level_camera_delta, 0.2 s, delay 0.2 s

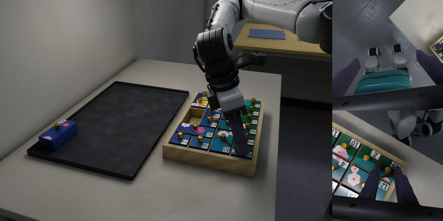R 179 417 594, 32 95 1, 2 0 -100, 30. L 264 122 316, 0 100 0, -57 0 82, 128. Base. Camera 484, 0 48 88, 100 1 0

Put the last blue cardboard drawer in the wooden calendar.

R500491500500500500502 B500500500
